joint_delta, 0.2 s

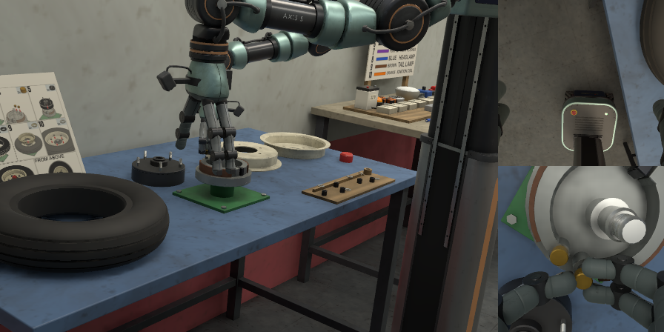R joints -16 36 98 39 -78 -56, 350 -404 101, 4 7 -100, 50 86 8, 4, tips 0 -12 128, 12 9 130, -12 9 130. L joints 50 -15 45 -10 -96 101, 638 91 256, 0 0 -100, 0 -100 0, 126, tips 0 75 145, 12 -74 147, -12 -74 147. Torso joints 880. Base. Camera 1133 990 528, -53 -81 -27, -85 52 9

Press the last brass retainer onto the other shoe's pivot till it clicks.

R503495487504507491496t500505498i500496498m500496498 L500500499500500500500
